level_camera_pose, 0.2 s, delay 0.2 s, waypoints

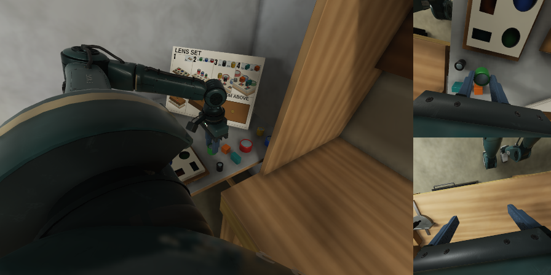R 361 305 -149, 0 100 -1, -54 1 84, 110. L 19 459 447, -1 100 -1, -49 0 87, 34. Base. Head 57 43. Camera 1376, 0 68 73, 100 0 0
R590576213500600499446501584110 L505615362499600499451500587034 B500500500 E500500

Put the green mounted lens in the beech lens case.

R590576213500600500446500584110 L498614362499600499451500587029 E496500
